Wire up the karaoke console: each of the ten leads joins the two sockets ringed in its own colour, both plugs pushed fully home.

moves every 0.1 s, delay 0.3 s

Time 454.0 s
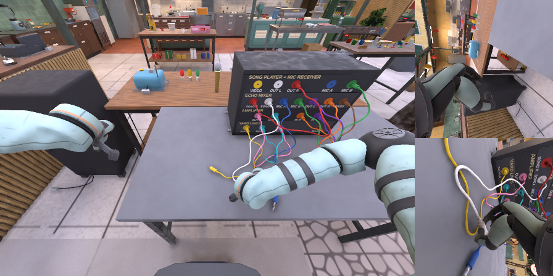C545 R557626310553585495517495598004t514527591i515548592m506537553e597556293 L421584325447585507496505400014t515479591i514442592m505464562e382525260 E500535

R505449517500485499500e526484480
R504449518500485499500
R504449518501484500500
R504451518501483500500
R505454519500482500500
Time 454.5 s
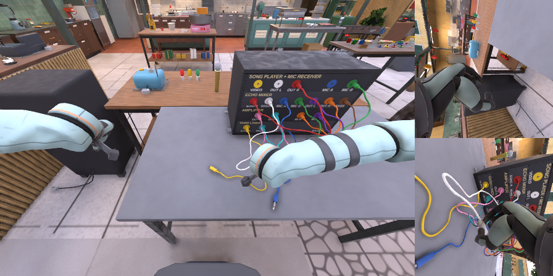C545 R558600317553585505498495600004t513527591i516549592m506538553e608543285 L421583324447585507496505400014t515479591i514442592m505464562e382525260 E500535

R506460519500482500500
R507470518500482499500
R508478516501481499500
R508485515501481500500
R508490515501481500500
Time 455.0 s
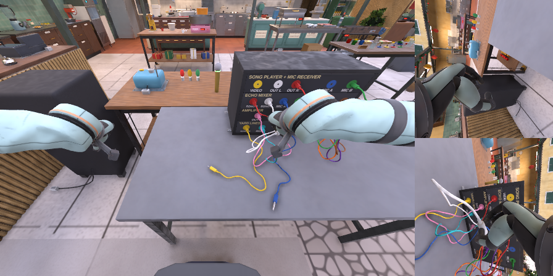C545 R560575328548585521467495594003t513527591i516549592m506538553e618536274 L421583325447585507496505400014t515479591i514442592m505464562e382525260 E500535

R508493515500481500500
R508494514500481500500
R508494514501481500500
R508494515501481500500
R508494515500481500500
